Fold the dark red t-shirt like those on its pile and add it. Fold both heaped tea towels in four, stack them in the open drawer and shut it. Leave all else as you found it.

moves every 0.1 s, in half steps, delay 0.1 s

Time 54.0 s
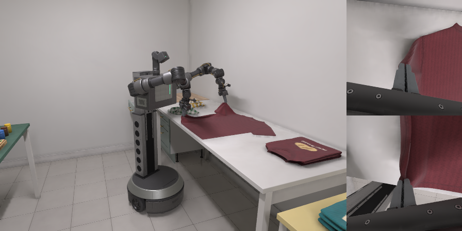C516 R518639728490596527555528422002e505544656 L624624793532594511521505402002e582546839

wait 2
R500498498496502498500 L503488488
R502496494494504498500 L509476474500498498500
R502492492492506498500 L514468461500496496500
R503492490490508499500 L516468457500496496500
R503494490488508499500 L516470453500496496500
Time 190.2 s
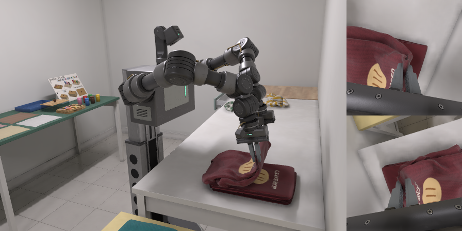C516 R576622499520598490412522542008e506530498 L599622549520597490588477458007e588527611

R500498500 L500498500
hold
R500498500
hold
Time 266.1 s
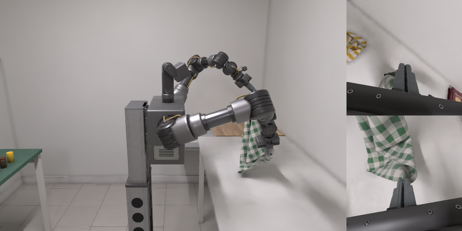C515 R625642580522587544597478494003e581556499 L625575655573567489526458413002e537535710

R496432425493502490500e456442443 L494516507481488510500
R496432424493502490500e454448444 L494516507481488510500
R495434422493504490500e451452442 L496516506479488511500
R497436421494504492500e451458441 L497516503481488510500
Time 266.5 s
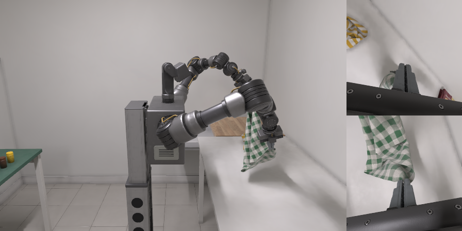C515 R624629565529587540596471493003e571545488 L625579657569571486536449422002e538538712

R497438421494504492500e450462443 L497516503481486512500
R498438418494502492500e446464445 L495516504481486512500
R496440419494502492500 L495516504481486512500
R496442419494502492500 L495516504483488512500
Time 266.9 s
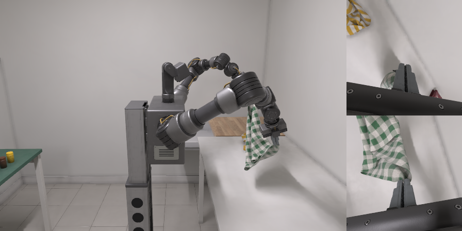C515 R623617549535587536594465493003e561538477 L624582657565574483547443433002e538540714

R497444421494504492500e450488445 L496516506483488512500
R498448420494504492500e455498445 L496514506483486512500
R498450420494502492500e455498450 L497514503485486511500
R497452423492502492500e455494456 L496514502485488511500
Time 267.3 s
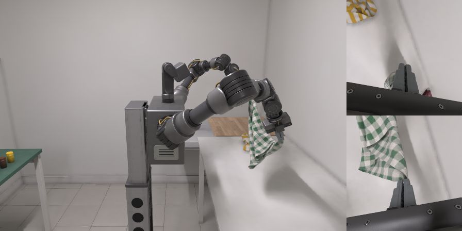C515 R622606533541585532591460492003e551537466 L623585658560577480558441444002e539542715

R496454425492502492500 L496514502487488510500
R498458429495502493500e463508459 L495514504487488510500
R498462429495502493500e467514460 L495514504487488510500
R499466431495504493500e468510466 L497512503487490510500
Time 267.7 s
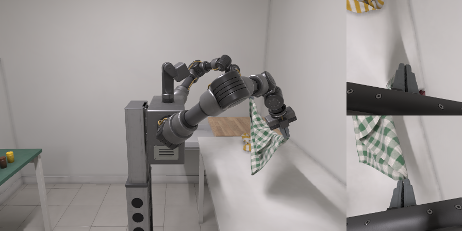C515 R621597519545585529589455493003e543538457 L622588659556579477566440455002e540544716

R500466433495504493500e467500473 L498510501489490509500
R499470437496502495500e470504476 L497510503491490510500
R498472444496502495500e481514476 L497510503491490508500
R498482464e490516482
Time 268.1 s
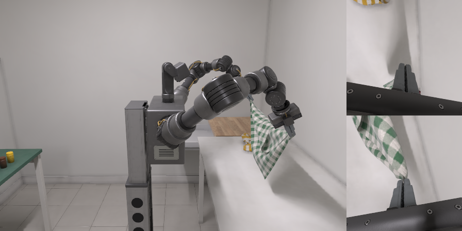C515 R621591506549583525587451493003e537539452 L622590659553581475573442464002e540545717

R500494485 L500502500496498502495
L500500500
hold
hold
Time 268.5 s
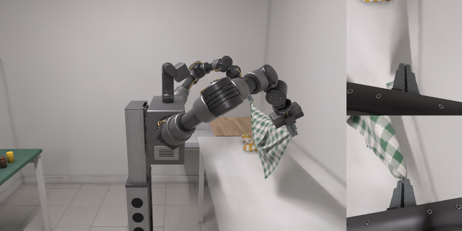C515 R621591504549583525587451492003e537541451 L622590659552581475574442465002e540546717

hold
hold
hold
hold
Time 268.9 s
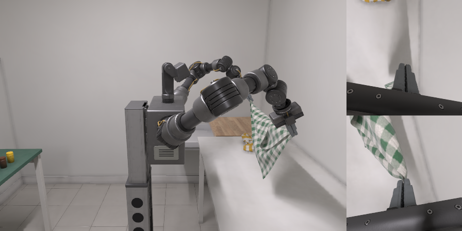C515 R621591504549583525587451492003e537541451 L622590659552581475574442465002e540546717

hold
L499500498
hold
hold
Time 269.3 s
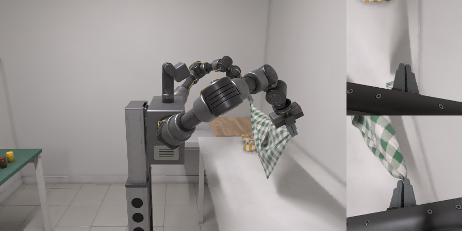C515 R621591504549583525587451492003e537541451 L622590659552581475573442465002e540546717

hold
hold
hold
hold
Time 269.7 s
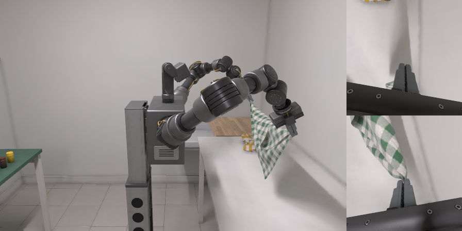C515 R621591504549583525587451492003e537541451 L622590659552581475573442465002e540546717

hold
hold
hold
hold
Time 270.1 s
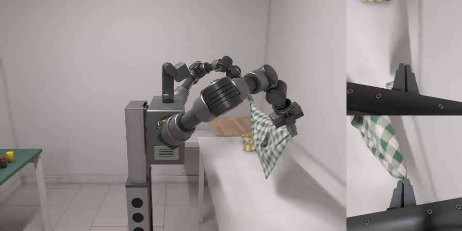C515 R621591504549583525587451492003e537541451 L622590659552581475574442465002e540546717

hold
R497498503 L497500503
R482500523 L483500522501500502500
R468502546 L467502545499498503500
R458506564 L458506559500498504500
R457508568 L458512564498498505500
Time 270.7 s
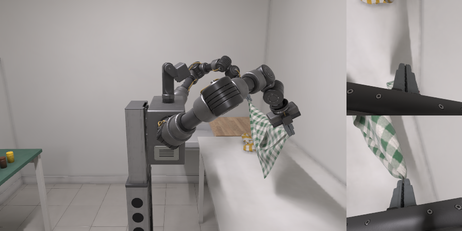C515 R618591508549583525587451492003e537540452 L620590663552582475574442465002e537547720

R465514565499500503500 L463516561498498505500e461524532
R472522557 L472522556498496505500
R479526553502498504500 L478524551501498506500
R483530546502498504500 L483530546499498509500
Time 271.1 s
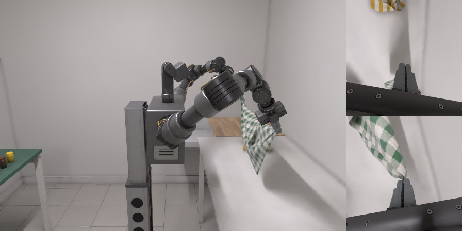C515 R611594523549584524587452493003e540536457 L612594676549583475577445468002e528554728

R491534541500498504500 L491534541499496509500
R500540535500500504500e529498527 L500542537499496507500
R514556529501500506500e540510527 L516556532499496509500
R529570522499498509500e550522526 L530568529498498510500
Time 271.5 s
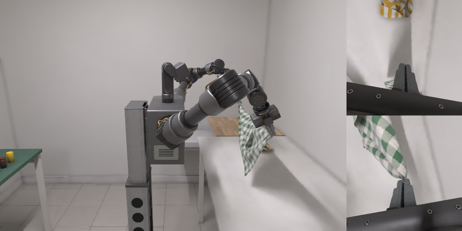C515 R609600530546585524588454493003e545536460 L610600683546585475580448469002e527558730

R541578515500498511500e556534524 L540576518498498510500
R547580508500498511500e554538520 L546580511498496510500
R548578506501500508500e552542519 L549576503500496511500
R550572500501500506500e549542518 L552568500499496509500
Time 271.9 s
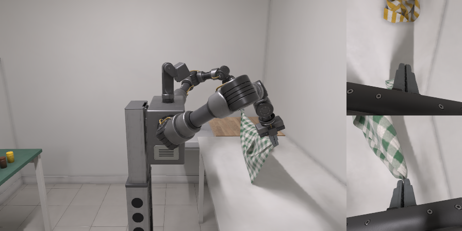C515 R617617534539589525592461494003e558544466 L618617688539588474584454472002e536562728

R554570499500500504500e548544521 L557566495501496508500
R560570498500498504500e547544523 L560566494501496508500
R565570498501498506500 L564566492501496508500
R565568500 L566564491501496508500
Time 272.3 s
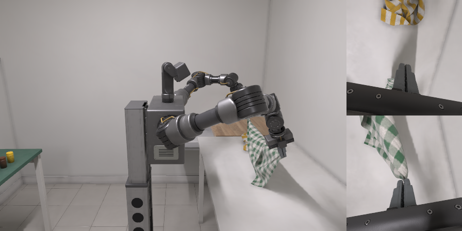C515 R627629534536590525593464494003e565550469 L628629687535591475587459473002e545563724

R563564499500500504500 L563562488503496507500
R557560502500500504500 L559560486503496507500
R552556500500500504500 L551560487503494507500
R546554500 L546560487503494507500
